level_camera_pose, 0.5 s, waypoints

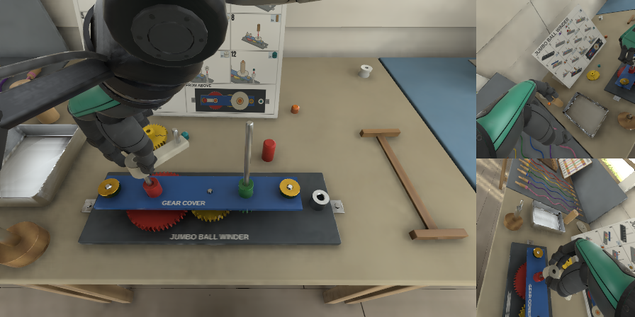R -129 222 172, 1 100 2, -86 0 50, 19, tips 16 28 124, 24 63 125, 6 62 125, -10 43 56, -22 42 51. L -443 52 203, 8 100 -5, -44 -1 -90, 70, tips 15 -4 124, 24 -89 125, 6 -89 125, -10 -40 66, -22 -40 59. Base. Head 0 34. Camera 356, 0 79 61, 100 0 0
R468556293501600502414500550019t500500500i500500500m500500500r500500500l500500500 L389513301508600495456499410070t500500500i500500500m500500500r500500500l500500500 B500500500 E500500

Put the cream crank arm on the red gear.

R468557293501600502414500550005t500517495i498491497m500494497l501500500 Ll501500500
